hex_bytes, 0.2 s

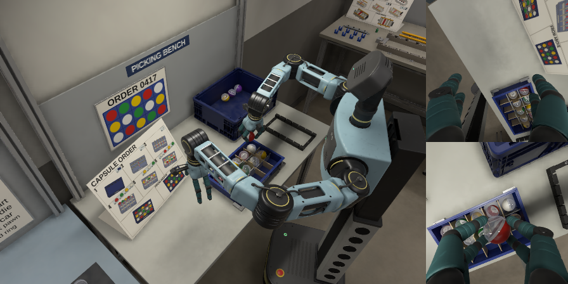R 165 985 985, -6 99 15, 90 -2 43, 29, tips 19 -23 131, 19 23 131, -19 23 131, -19 -23 131. L -56 910 661, 0 100 0, -40 0 92, 112, tips 18 66 131, 19 -66 131, -19 -66 131, -19 66 131. Base. Camera 1160, 0 72 69, 100 0 0

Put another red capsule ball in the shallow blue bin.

61E6EB8D081A7806C0DFA8008008008008008008008008008008008008037FD801800800800000800800800800800800800800800800800800800800800
